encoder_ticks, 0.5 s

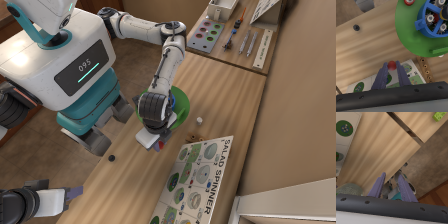R joints 96 81 -74 119 -64 106 -78, 311 -323 202, -13 20 -97, -84 -55 0, 42. L joints 98 1 -87 75 97 -95 -117, 458 -56 157, 1 0 -100, 20 98 0, 27. Torso joints 358. Base. Camera 594 -219 745, -26 44 -86, 87 49 -1
3138,2970,1208,3407,1325,3254,1157,42,3166,2061,1054,2901,3151,971,718,27,358,0,0,2048

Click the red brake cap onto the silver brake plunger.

3137,2971,1207,3408,1324,3253,1156,42,3233,2180,1130,3132,3243,904,853,0,358,0,0,2048
